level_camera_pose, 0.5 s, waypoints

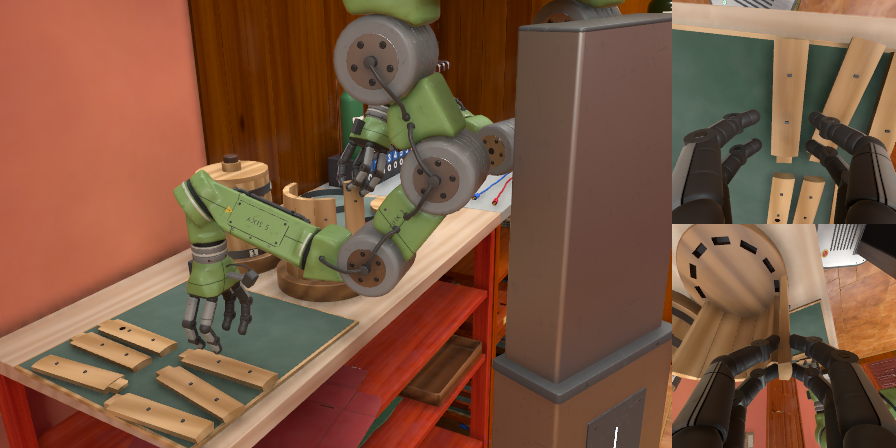R 18 400 1338, -39 87 -32, 54 -6 -84, 6, tips 19 -10 146, 18 12 146, -18 12 146, -18 -11 145. L -229 563 1019, 1 100 2, -51 2 -86, 52, tips 18 34 146, 18 -34 146, -18 -34 146, -18 34 146. Base. Camera 643, -2 34 94, 100 5 0
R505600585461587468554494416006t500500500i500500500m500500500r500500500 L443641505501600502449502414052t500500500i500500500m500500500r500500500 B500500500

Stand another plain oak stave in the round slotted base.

R501601586462587469556495417000t500525485i500466479m500466479r500533480 L443644504500600500447500415052t500499500
